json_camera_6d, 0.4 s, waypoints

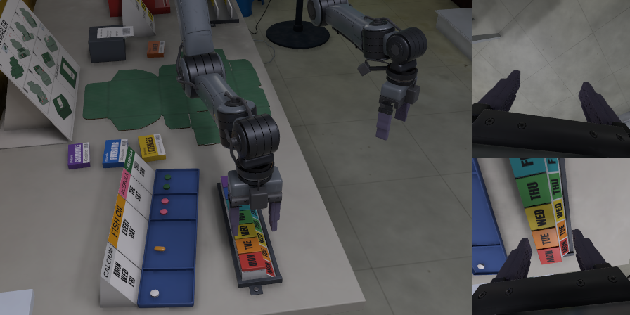R 34 131 1156, 0 81 59, 99 -10 13, 66. L 379 -81 1438, 0 81 59, 61 -47 64, 94. Base. Camera 1669, 0 -81 -59
{"right": {"position": [0.034, 0.131, 1.156], "rotation": [-0.163, -0.581, 0.797, 0.987, -0.097, 0.131], "gripper": 0.066}, "left": {"position": [0.379, -0.081, 1.438], "rotation": [-0.796, -0.356, 0.490, 0.606, -0.467, 0.644], "gripper": 0.094}, "base": [0.000, 0.000, 0.000]}

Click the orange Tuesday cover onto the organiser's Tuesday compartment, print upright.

{"right": {"position": [0.105, 0.063, 1.203], "rotation": [-0.163, -0.584, 0.795, 0.987, -0.097, 0.131], "gripper": 0.066}, "left": {"position": [0.379, -0.081, 1.438], "rotation": [-0.796, -0.356, 0.490, 0.606, -0.468, 0.644], "gripper": 0.094}, "base": [0.000, 0.000, 0.000]}
